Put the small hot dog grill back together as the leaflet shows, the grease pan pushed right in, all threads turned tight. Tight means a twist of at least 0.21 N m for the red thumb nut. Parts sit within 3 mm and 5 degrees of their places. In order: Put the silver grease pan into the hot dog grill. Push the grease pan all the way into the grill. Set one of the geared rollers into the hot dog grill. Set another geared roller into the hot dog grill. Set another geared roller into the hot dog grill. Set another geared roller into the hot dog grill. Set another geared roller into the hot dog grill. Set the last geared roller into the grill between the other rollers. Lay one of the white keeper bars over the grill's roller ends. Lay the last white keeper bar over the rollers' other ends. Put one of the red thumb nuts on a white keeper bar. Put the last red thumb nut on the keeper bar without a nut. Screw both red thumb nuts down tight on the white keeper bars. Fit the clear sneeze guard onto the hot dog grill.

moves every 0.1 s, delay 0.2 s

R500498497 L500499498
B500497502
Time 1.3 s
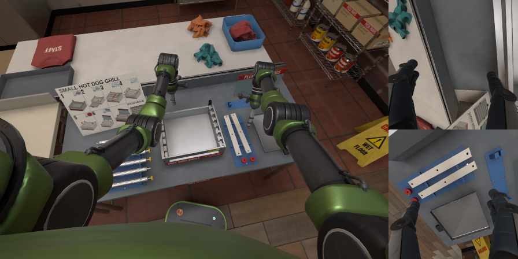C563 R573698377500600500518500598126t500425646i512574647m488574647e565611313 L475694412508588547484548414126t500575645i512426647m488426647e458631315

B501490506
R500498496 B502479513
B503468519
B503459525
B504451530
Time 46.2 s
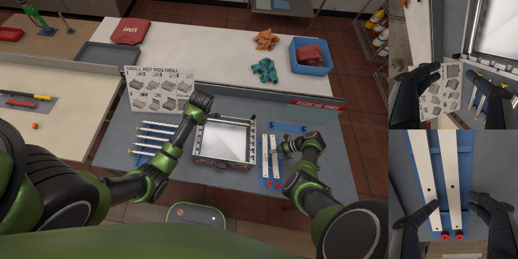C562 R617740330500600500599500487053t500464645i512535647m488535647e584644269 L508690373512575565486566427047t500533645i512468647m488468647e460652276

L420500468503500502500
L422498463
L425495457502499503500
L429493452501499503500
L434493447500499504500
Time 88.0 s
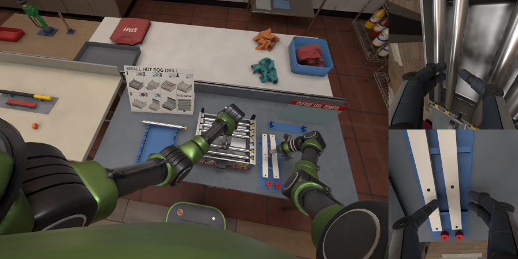C562 R616740330500600500599500487053t500464645i512535647m488535647e584644269 L540717343495590458513543590025t500521645i512479647m488479647e481641289

L473477526493450495500i500494500m500494500
L469480528494447495500
L466483530494446496500
L463485531495445496500
L461489533495445497500
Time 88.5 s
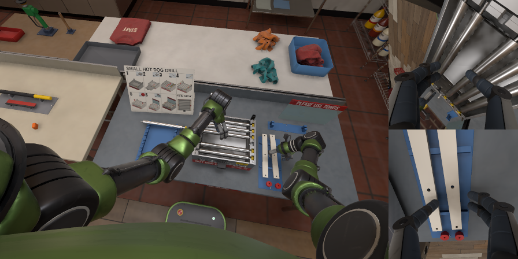C562 R616740330500600500599500487053t500464645i512535647m488535647e584644269 L533706352525587457466550580047t500533645i512469647m488468647e475643292

L458493534494445497500
L454495535495445498500
L449497535495445498500
L444499534496444499500
L439501532496444500500
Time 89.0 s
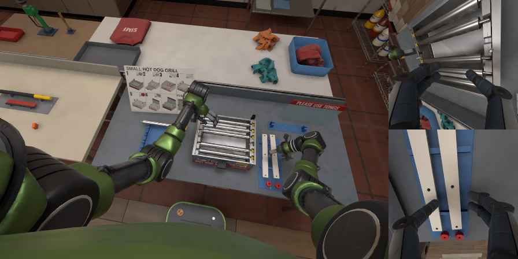C562 R616740330500600500599500487053t500464645i512535647m488535647e584644269 L519703366553583480425556535047t500533645i512468647m488468647e466645293

L435505530496445502500
L431512527496446503500
L430523524496448503500
L431534522496450503500
L433543517496453503500
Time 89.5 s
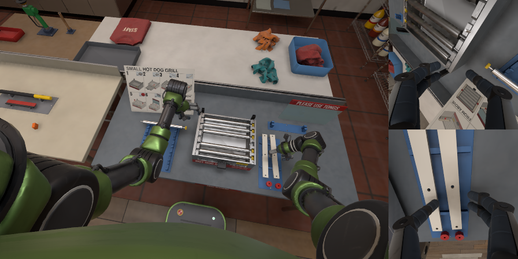C562 R617740330500600500599500487053t500464645i512535647m488535647e584644269 L496705379553583516421556473047t500533645i512468647m488468647e457647291

L435549512497455503500
L436551505497457504500
L436551499497459504500
L438549493497461505500
L442545489497464505500
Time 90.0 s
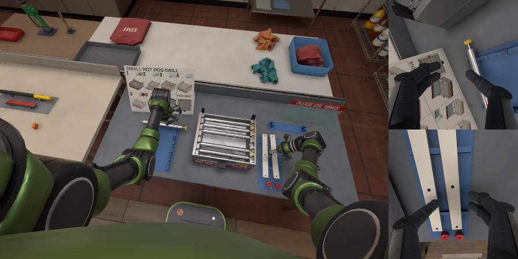C562 R617740330500600500599500487053t500464645i512535647m488535647e584644269 L470722386533586539450551430047t500533645i512468647m488468647e451647292

L452537488497470504500
L464527489498477503500
L478516492499486502500
hold
hold
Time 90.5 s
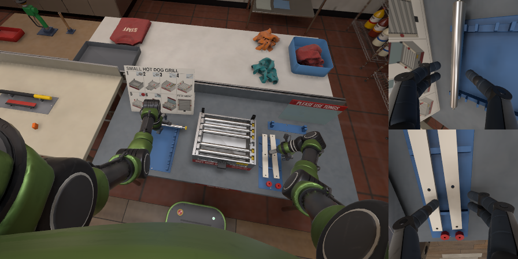C562 R617740330500600500599500487053t500464645i512535647m488535647e585644269 L451737383511589545481546413047t500533645i512468647m488468647e447647293

L498500498
hold
hold
L501503502t500496500i500504500m500504500
L502508505t500495500i500505500m500505500
L503513508i500505500m500505500
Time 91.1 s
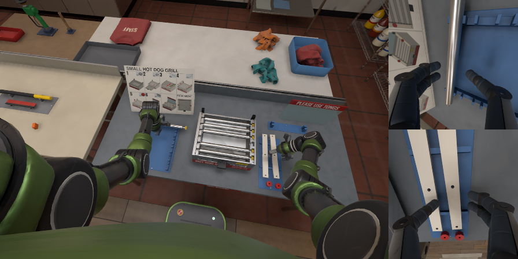C562 R617740330500600500599500487053t500464645i512535647m488535647e584644269 L449738382508589545484546412047t500533645i512468647m488468647e446647293

L503516509t500495500i500505500m500505500
L502516508t500495500i500505500m500505500
L501513507i500505500m500505500
L501508504t500496500i500505500m500505500
Lt500496500i500505500m500505500
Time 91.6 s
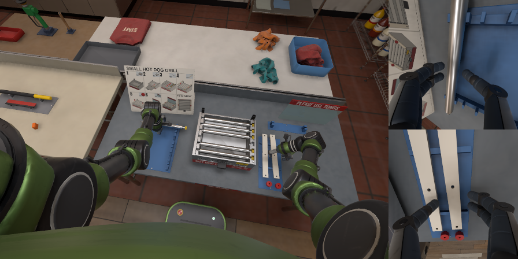C562 R617740330500600500599500487053t500464645i512535647m488535647e584644269 L450744386508589545484546412032t500525645i512476647m488476647e447644299

L500501499t500496500i500505500m500505500
Lt500496500i500505500m500505500
Lt500501500i500501500m500501500
Lt500493497i500506497m500507497
Lt500484494i500513495m500513495
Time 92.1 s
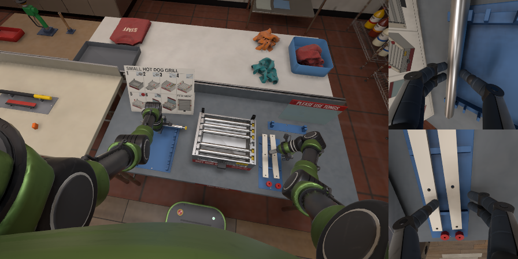C562 R617740330500600500599500487053t500464645i512535647m488535647e584644269 L450745387508589545484546413022t500521646i512481647m488481647e447641303

Lt500478491i500517493m500517493
Lt500480491
Li500517493m500517493
Lm500518493
Lt500481492
hold
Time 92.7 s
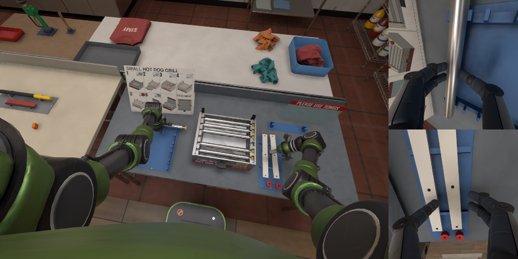C562 R617740330500600500599500487053t500464645i512535647m488535647e584644269 L450746386508589545484546412019t500518644i512482646m488482646e447641303

L499498498
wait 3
L500493498
L500485498
L500472499
L501459500501499499500
L503444504504499499500
L506435505507498498500
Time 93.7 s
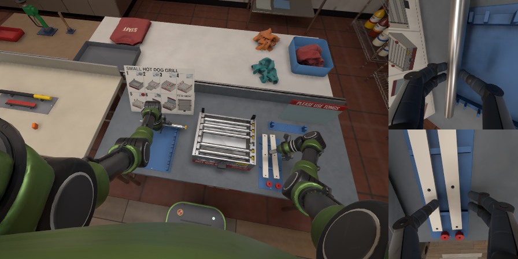C562 R617740330500600500599500487053t500464645i512535647m488535647e584644269 L450743386508589545484545412019t500518644i512482646m488482646e447643300

L509427503509498497500
L514425498510498496500
L522426493510499495500
L533431490509499495500
L547443489507500494500
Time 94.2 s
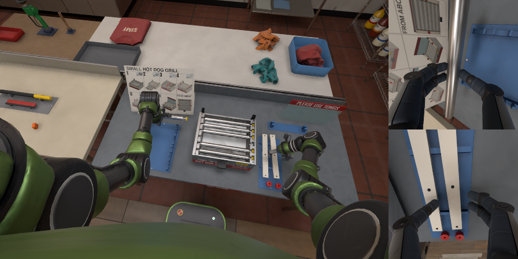C562 R617740330500600500599500487053t500464645i512535647m488535647e585644269 L453719388509585552487552416019t500518644i512482646m488482646e447649288

L559455489505500494500
L569471489502501493500
L574483488500501494500
L576492484498502494500
L576496480497501494500
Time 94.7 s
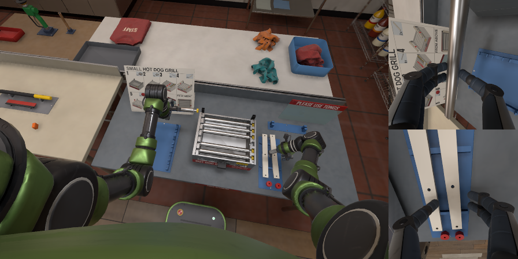C562 R617740330500600500599500487053t500464645i512535647m488535647e585644269 L470698385514579559492560421019t500518644i512482646m488482646e450652281

L575498475496502494500
L573498472495501494500
L572499468494502495500
L570499464494502495500
L568500459493502496500
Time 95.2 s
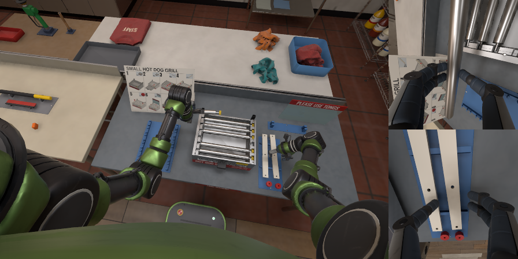C562 R617740330500600500599500487053t500464645i512535647m488535647e584644269 L499696377521580556495558419019t500518644i512482646m488482646e457651280

L565501455492502498500
L563504453489502500500
L561509455486502504500
L555518462479503510500
L545527470474504516500
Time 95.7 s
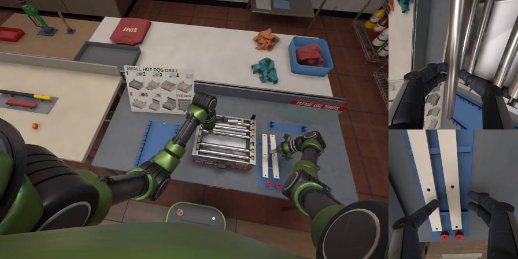C562 R616740330500600500599500487053t500464645i512535647m488535647e584644269 L525697362525585547495550413019t500518644i512482646m488482646e464650279

L531533479473504519500
L517535484475504519500
L506532489483503514500
L500527492490501508500
L497518494
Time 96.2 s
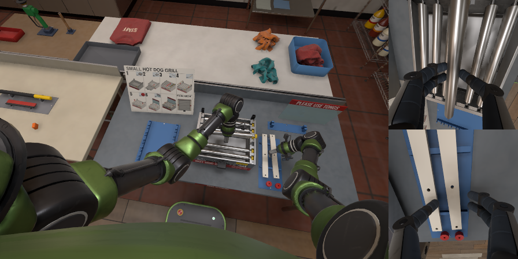C562 R616740330500600500599500487053t500464645i512535647m488535647e584644269 L541706351511597522486524404019t500518644i512482646m488482646e481639293

L497510496
hold
hold
L499499500
hold
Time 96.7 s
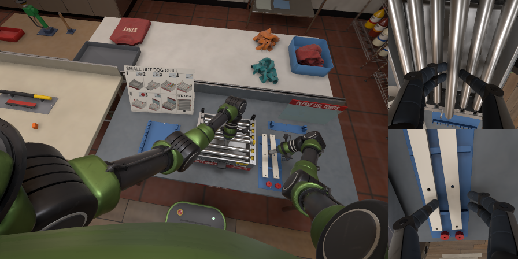C562 R616740330500600500599500487053t500464645i512535647m488535647e584644269 L542715348502599510483510402019t500518644i512482646m488482646e487633298

hold
hold
Lt500482493i500518493
L498499499
hold
hold
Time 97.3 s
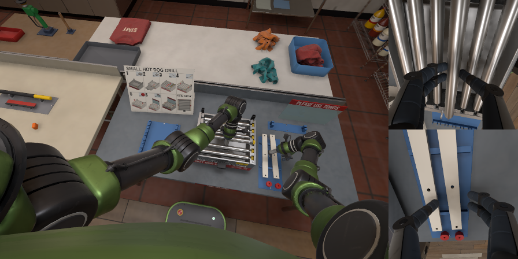C562 R616740330500600500599500487053t500464645i512535647m488535647e584644269 L542715348502599510483510402019t500518644i512482646m488482646e487633298

hold
L499503499
L499507499500501500500
L499512499
L499514499
L499514499
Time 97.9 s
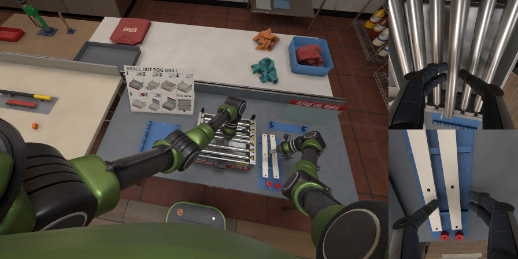C562 R616740330500600500599500487053t500464645i512535647m488535647e584644269 L542717348502599510483510402019t500518644i512482646m488483646e488633299

L498512499
hold
L498503499
hold
hold
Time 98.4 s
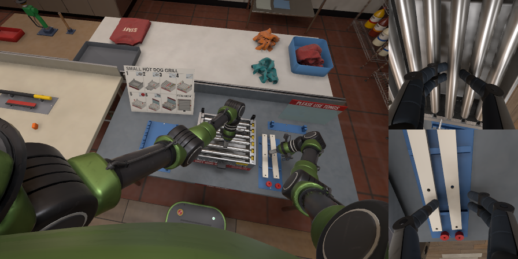C562 R616740330500600500599500487053t500464645i512535647m488535647e584644269 L542722349502599510482510402019t500518644i512483646m488483646e490629301

hold
hold
R499504500t500505500i500495500m500495500 Lt500490497i500509497m500509497
R499509500 L498499498t500499500i500501500m500501500
R499515500i500495500m500495500 L499497498t500502500i500499500m500499500
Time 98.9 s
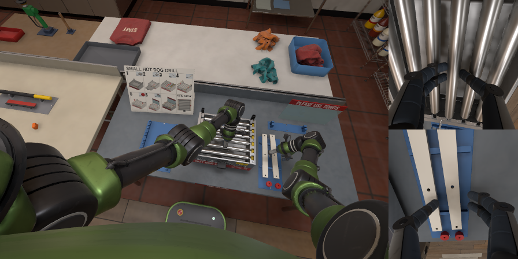C562 R616740330500600500599500487053t500464645i512535647m488535647e584644269 L542722349502600510482510402019t500518644i512483646m488483646e490629302

R499518501t500505500i500495500m500495500 L499494498t500502500i500498500m500498500
R500518501i500495500m500495500 L499488498503500499500
R499515499t500504500i500495500m500495500 L496481499505499499500
R499509498t500504500i500495500m500495500 L485473505509493497500i500499500m500498500
Rt500504500i500495500m500495500 L471469513511485496500t500501501i500499500
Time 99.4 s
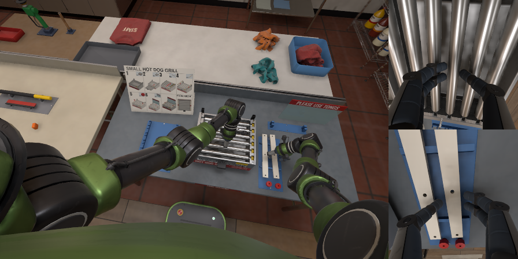C562 R616746331500600500599500487038t500472645i512527647m488527647e588640274 L542720348502599511482511402023t500520645i512480646m488480647e489630301

Rt500504500i500495500m500495500 L451470520511475494500t500502501i500499500
Rt500504500i500495500m500495500 L436474523509468492500i500499500
Rt500501500i500495500m500495500 L425477520507464491500
Rt500504499i500497499m500497499 L420479514505461492500
Rt500512496i500491497m500491497 L418481508503460492500
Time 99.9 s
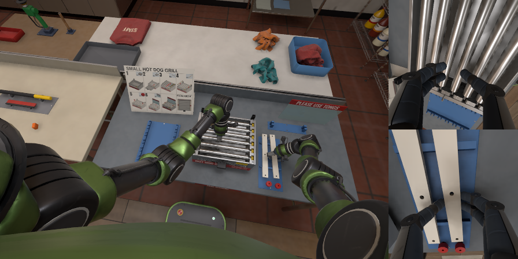C562 R617748331500600500599500487027t500476645i512521647m488521647e591637277 L528710355504597524508524403026t500522646i512479647m488479647e475643291

Rt500521491i500486494m500486494 L417484504501459493500
Rt500522491i500484494m500484494 L416489499499458493500
Ri500483494m500483494 L416493495497456494500
L417496486494455493500
L418497478493453492500
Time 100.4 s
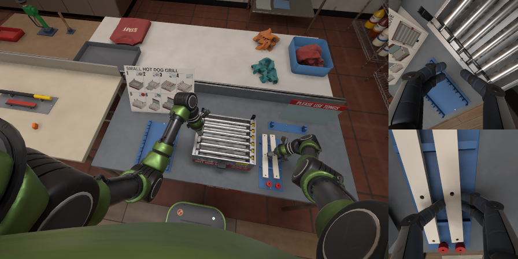C562 R617748331500600500599500487024t500479644i512520646m488520646e591637277 L501704359501596528553523419026t500522646i512479647m488479647e457652278

L421498470493451491500
L424499464494450490500
L431498460495451489500
L439497458496454488500
R499499499 L453495462497461489500
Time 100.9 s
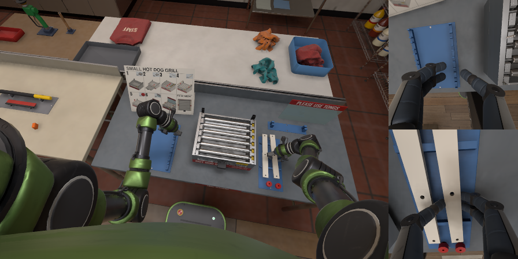C562 R617748331500600500599500487024t500479644i512520646m488520646e591637277 L467703350497598517595508471026t500522646i512479647m488479647e447655261

L467495469498470492500
L481496480499481495500
hold
hold
L498499498500498500500
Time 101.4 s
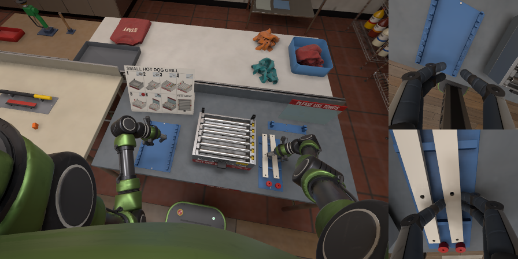C562 R617748331500600500599500487024t500479644i512520646m488520646e592637278 L452702338503599514599496514026t500522646i512479647m488479647e448655244

hold
hold
hold
hold
R499492499
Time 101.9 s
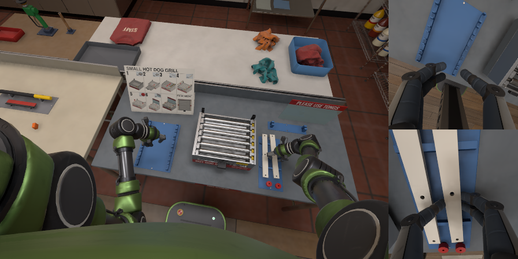C562 R617748331500600500599500487024t500479644i512520646m488520646e592637278 L451701338502599513598495517026t500522646i512479647m488479647e448655242

R499484500
R499469502501500499500
R499455504502500498500
R497439507504500494500
R494428510506501491500
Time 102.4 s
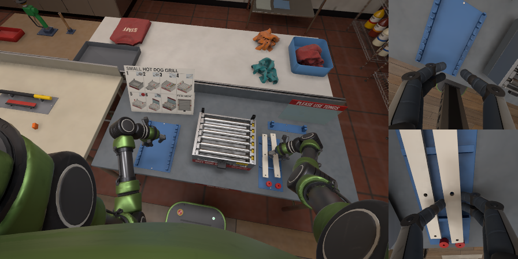C562 R617743331500600500599500487024t500479644i512520646m488520646e588640274 L451701337502599513598495517026t500522646i512479647m488479647e448655242

R485422510507501490500
R475421510507501490500
R461429515506501491500
R450440522504501492500
R439457530502502494500t500520493i500482493m500482493
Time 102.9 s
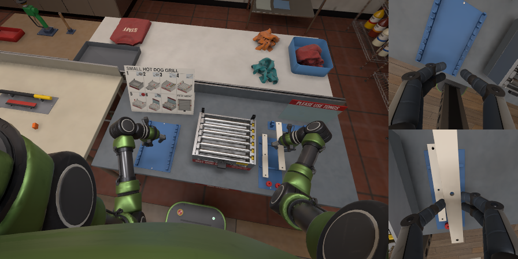C562 R613717336512599508598490486024t500479644i512520646m488520646e575650261 L451701338502599513598495517026t500522646i512479647m488479647e448655243

R432473536
R427487537499501499500
R423494535498501501500 L500500499
R421498531497501502500
R419499526
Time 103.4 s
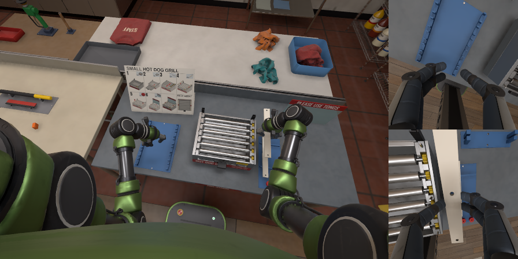C562 R593703347518598509597483484024t500479644i512520646m488520646e566652260 L452701338502599513598495517026t500522646i512479647m488479647e449655243

R417499521498500503500
R416499516498500503500
R416498512498500503500
R415498508497501503500
R415499502497501503500
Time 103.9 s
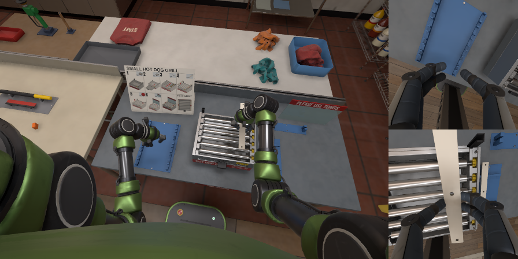C562 R559703358516599505598485484024t500479645i512520646m488520646e559650266 L452702338502599513598495517026t500522646i512479647m488479647e449655242

R415498497497501504500
R415499493498500504500
R417501490498500505500
R423508489498500507500
R434515489499501508500
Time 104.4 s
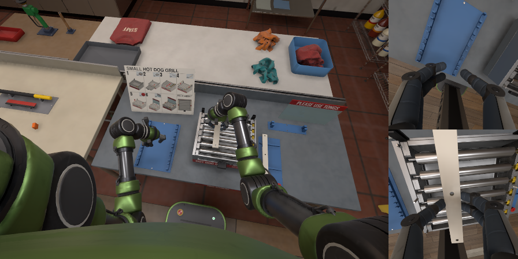C562 R527703359513599501598488483024t500479645i512520646m488520646e551649270 L452702337502599513598495517026t500522646i512479647m488479647e449655242

R454521492499501507500
R473523494500501505500
R488518497
hold
hold
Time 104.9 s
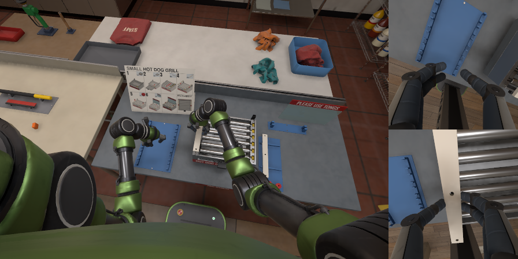C562 R506709356505600499598495483024t500479645i512520646m488520646e545648271 L452702338502599513598495517026t500522646i512479647m488479647e449655242

hold
hold
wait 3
R502500499
hold
hold
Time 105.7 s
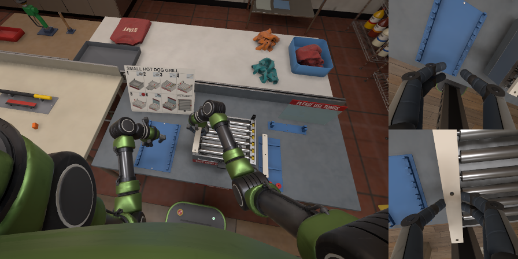C562 R505711356504600499598496483024t500479645i512520646m488520646e545648270 L452702338502599513598495517026t500522646i512479647m488479647e449655242

hold
R501499499
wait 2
R501500498
R501502498501500500500
R501504498
R501506499
R501507499
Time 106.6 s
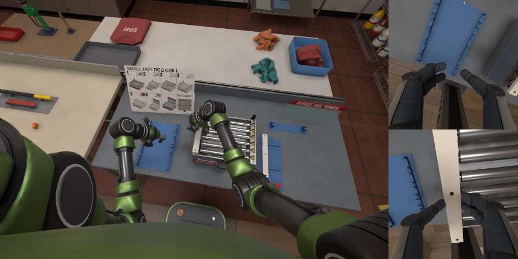C562 R506712356504600499598496483024t500479645i512520646m488520646e545648270 L452702338502599513598495517026t500522646i512479647m488479647e449655242

R501509499
R501511499
R501513499
R500513499
R500511499
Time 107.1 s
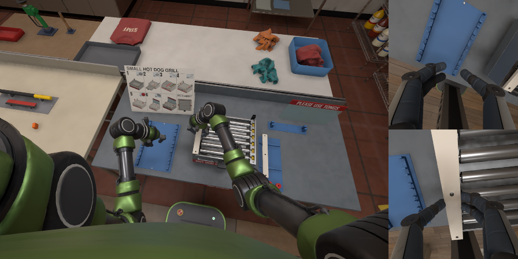C562 R506715356504600500598496483024t500479645i512519646m488520646e545648270 L452702338502599513598495517026t500522646i512479647m488479647e449655242

R500507499
hold
R501501499
hold
hold
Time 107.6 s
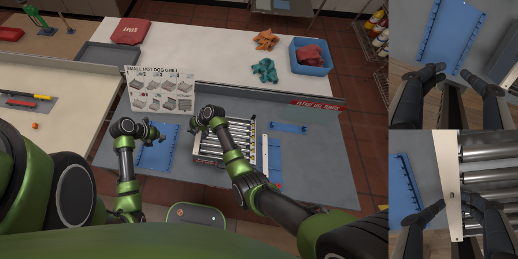C562 R506719356504600500598496483024t500478645i512519646m488520646e545648271 L452702338502599513598495517026t500522646i512479647m488479647e449655242

Rt500515495i500487496m500487496
R501498499t500505499i500495499m500495499
R500495499t500499500i500501500m500501500
R500490499t500498500i500502500m500502500
R500479499t500497500i500503500m500503500
R501467499t500497500i500504500m500504500
R503452500t500489500i500512500m500512500
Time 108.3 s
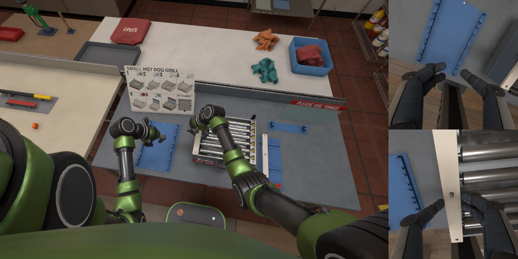C562 R506718356504600500598496483028t500476645i512521647m488521647e545648271 L452702338502599513598495517026t500522646i512479647m488479647e449655242

R508440501500500499500
R519434503500500497500i500509500m500509500
R533435503501500496500m500504500
R550445504502500496500
R564458504504500496500
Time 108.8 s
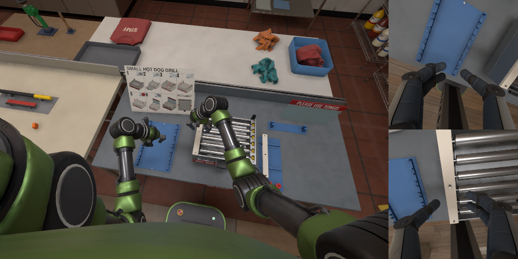C562 R508701356505600500598495483051t500465645i512533647m488533647e546648270 L452702338502599513598495517026t500522646i512479647m488479647e449655242

R574473505505500496500
R579485504506500497500
R581494501506500497500
R582498496507500497500
R582499492507500497500
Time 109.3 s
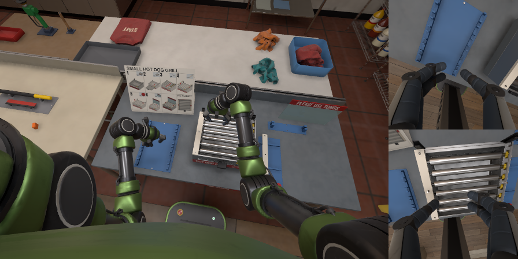C562 R531685359509599506598492482053t500465645i512535647m488535647e552649269 L452702338502599513598495517026t500522646i512479647m488479647e449655242

R581500487507500497500
R580500483507500496500
R579500478508500496500
R578500474508500496500
R576501470507500496500
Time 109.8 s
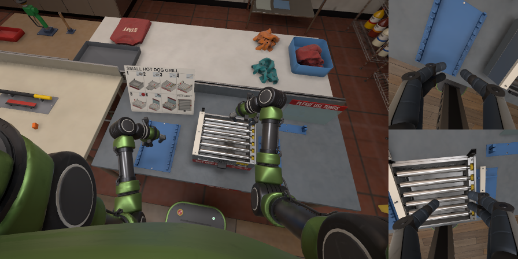C562 R559685357512598514598490482053t500465645i512535647m488535647e560651262 L452702338502599513598495517026t500522646i512479647m488479647e449655242

R573510469506500496500
R569522471503500498500
R560539479500500500500
R550555488496500502500
R537567497493500504500
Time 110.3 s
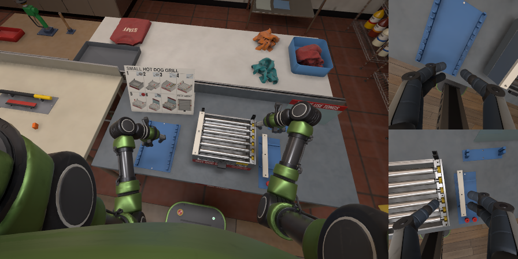C562 R590687346517596523597488481053t500465645i512535647m488535647e564653254 L452702338502599514598495517026t500522646i512479647m488479647e449655243

R526574502491500506500
R516577500490500507500
R509578495489500508500
R502575488489500508500
R498568482489500507500
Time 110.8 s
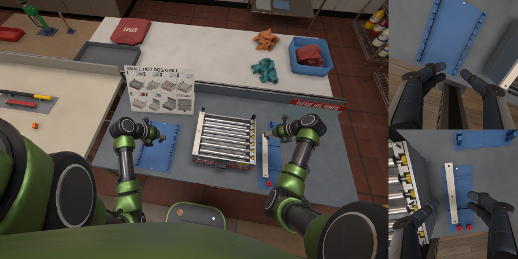C562 R605712344511598515598492482053t500465645i512535647m488535647e571651259 L452702338502599513598495517026t500522646i512479647m488479647e449655242

R496555481491500506500
R495540483493500504500
R496524488496500503500
hold
hold
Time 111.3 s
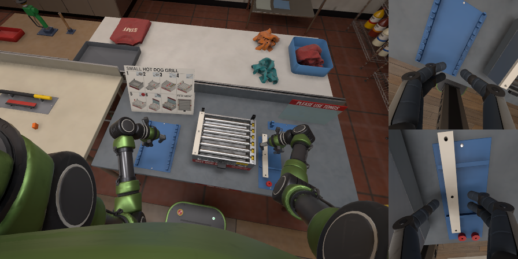C562 R605735339502600503598499482053t500465645i512535647m488535647e578647268 L452701338502599514598495517026t500522646i512479647m488479647e448655242

hold
hold
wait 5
R499504499t500505500i500495500m500495500
R498509499
R498515500i500495500m500495500
